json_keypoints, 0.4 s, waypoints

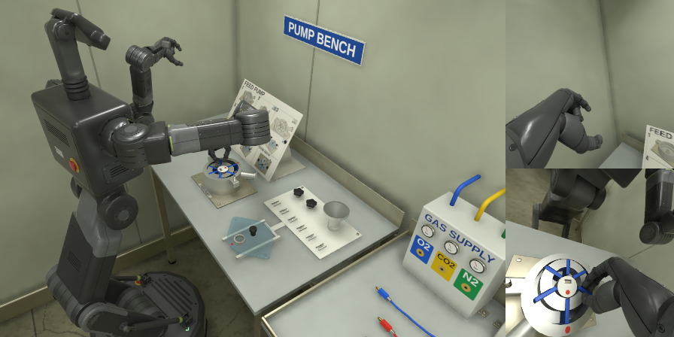R 403 -119 98, 2 -1 -100, -72 70 -2, 8, tips 15 34 124, 24 57 126, 6 57 126, -10 43 56, -22 42 51. L 469 159 428, 77 0 -64, -49 -64 -59, 34, tips 15 -13 124, 15 -81 126, 6 -43 74, -10 -41 66, -21 -39 60. Base. Camera -375 -1004 910, 60 55 -59, 68 -74 0
{"right": {"points": [400.7, -117.9, 217.8, 412.8, -128.6, 98.0, 392.4, -108.7, 97.6], "thumb": [15.0, 33.7, 124.0], "index": [23.6, 57.2, 125.8], "middle": [6.3, 57.1, 125.5], "ring": [-10.0, 43.0, 55.9], "little": [-21.8, 41.7, 51.4]}, "left": {"points": [376.8, 159.4, 505.7, 455.4, 141.9, 412.7, 482.0, 176.5, 444.3], "thumb": [15.2, -13.1, 124.3], "index": [15.4, -80.6, 125.5], "middle": [6.0, -43.3, 74.3], "ring": [-9.8, -40.6, 66.3], "little": [-21.5, -39.0, 59.6]}, "base": [0.0, 0.0, 0.000]}

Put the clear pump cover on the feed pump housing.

{"right": {"points": [399.2, -121.8, 247.8, 422.9, -143.8, 128.3, 379.4, -101.3, 127.3], "thumb": [14.9, 18.8, 124.5], "index": [23.6, 74.7, 125.8], "middle": [6.4, 74.7, 125.5], "ring": [-9.9, 42.3, 63.2], "little": [-20.9, 39.5, 56.6]}, "left": {"points": [376.8, 159.4, 505.7, 455.5, 142.1, 412.9, 481.9, 176.4, 444.2], "thumb": [15.3, -13.2, 124.3], "middle": [5.8, -43.4, 74.2], "ring": [-9.9, -40.6, 65.8], "little": [-21.1, -39.5, 59.2]}, "base": [-0.1, -0.2, 0.000]}
